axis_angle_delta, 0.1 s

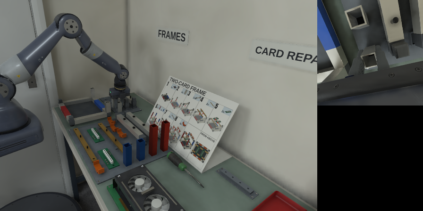R 599 -40 36, 4 20 -98, 98 -21 0, 25. Base. Camera -63 -953 547, 68 61 -41, 68 -73 5

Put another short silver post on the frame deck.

position: 0.0 0.0 0.7; rotation: -0.15 -0.97 0.20 0.1; gripper: 0.0
